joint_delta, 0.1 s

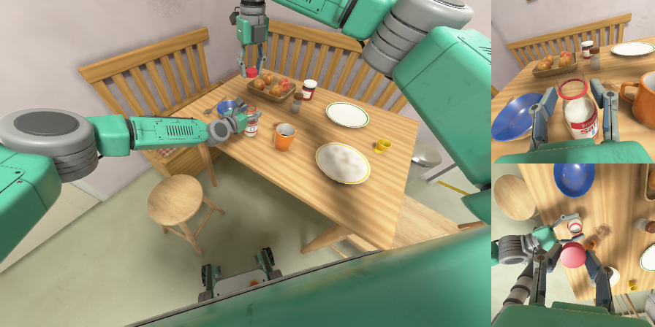R joints 98 17 96 59 -88 -101 -147, 643 -168 272, 0 0 -100, 17 -98 0, 39. L joints 82 -1 64 67 -36 25 135, 657 -180 114, 64 -75 -18, -76 -65 1, 56. Torso joints 266. Base. Head -14 53. Camera 117 -20 516, 58 -14 -80, -24 -97 0

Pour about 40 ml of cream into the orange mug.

R500500500500500500500491 L495499501497495500501525 B500500500 E500500
